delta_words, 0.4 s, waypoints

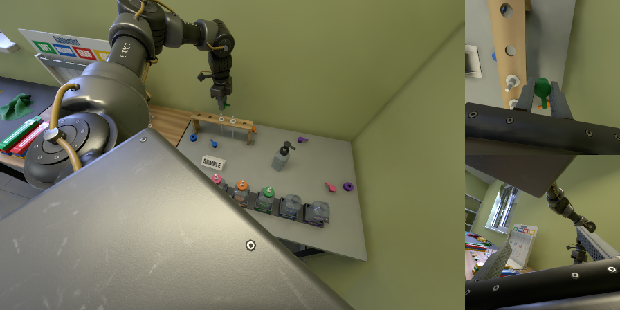R -54 443 123, -53 -50 68, 83 -47 29, 110. L -45 547 640, 0 100 1, 42 -1 91, 25. Base. Head 43 56. Camera 706, 0 83 55, 100 0 0

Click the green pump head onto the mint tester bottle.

R left 1 L right 39 up 42 near 93 tipnear 1 cw 29 close 10 E500500
